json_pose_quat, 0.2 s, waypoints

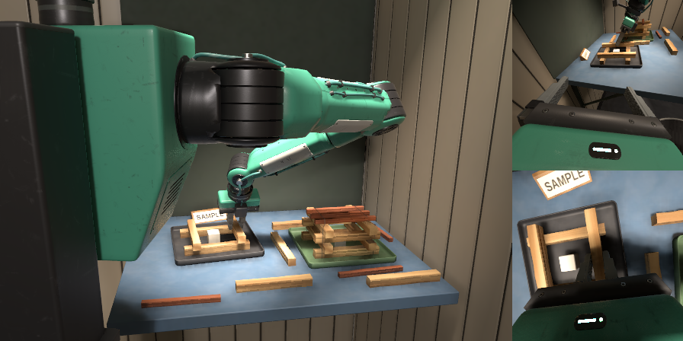R 587 -162 55, 43 15 -89, 32 -95 0, 21. L 446 243 113, 57 -79 -24, -81 -49 -30, 110. Base. Camera -540 -313 510, 96 8 -25, 8 -100 0
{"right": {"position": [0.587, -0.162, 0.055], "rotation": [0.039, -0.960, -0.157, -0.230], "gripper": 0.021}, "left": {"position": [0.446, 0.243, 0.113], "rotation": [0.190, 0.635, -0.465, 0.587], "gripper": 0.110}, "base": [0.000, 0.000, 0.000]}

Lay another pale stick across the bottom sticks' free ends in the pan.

{"right": {"position": [0.586, -0.161, 0.043], "rotation": [0.039, -0.960, -0.157, -0.231], "gripper": 0.000}, "left": {"position": [0.446, 0.242, 0.113], "rotation": [0.190, 0.634, -0.466, 0.587]}}
